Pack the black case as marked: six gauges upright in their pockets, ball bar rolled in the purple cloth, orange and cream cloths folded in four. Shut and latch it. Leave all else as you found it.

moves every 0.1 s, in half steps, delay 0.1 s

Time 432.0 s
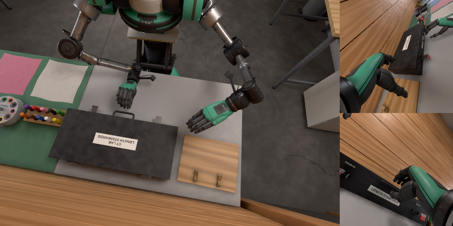C569 R450698334484538409493407463033t515523624i522570626m504571626r488570622l473571609e381670399 L533668306473596488588529537096t515512623i521394624m504394625r487393621l472395602e581666390

hold
hold
R488502502t500498500i499502500m500502500r500503500l500502500 L462504495502496498500
R474502503t500497500i499503499m500503500l500503500 L426508490502492494500
R464504503502500498500t500496500i500504499m500503500r500504500l500504500 L402512486504490494500
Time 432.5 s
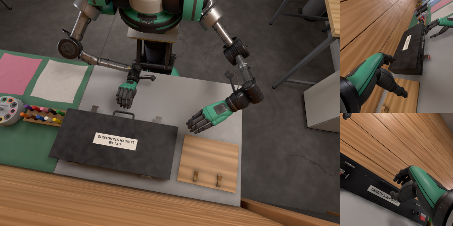C569 R448698335484537409493407463034t515522624i521572626m504572625r488572621l473574610e380669400 L529668306474596489588528539096t515512623i521394624m504394625r487393621l472395602e579666389

R462502501i500503500 L402510486504490494500
R464502501502500500500t500496500i500504500m500503500r500504500l500504500 L402512486504490494500
R466502503502500500500m500503500 L406512488502490494500
R468502503t501496500i500504500m500504500r500504500l500504500 L406510488502490494500
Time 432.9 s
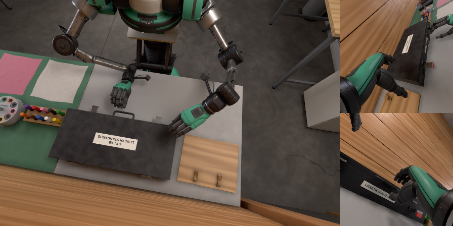C569 R441699335484539409493408462043t514518624i521576625m504576625r488576621l472579610e374667404 L510671303480597490586522545096t515512623i521394624m504394625r487393621l472395602e571668382

R466502503502500500500e476482513 L404510488502490494500
R464502503502500500500t500495500i500504500m500504500r500504500l500504500 L404512486502490494500
R464504503t500497500i500502500r500502500l500502500 L404512486504490494500
R466504503502500500500t500495500i500504500m500505500r500504500l500504500 L406512486504490494500
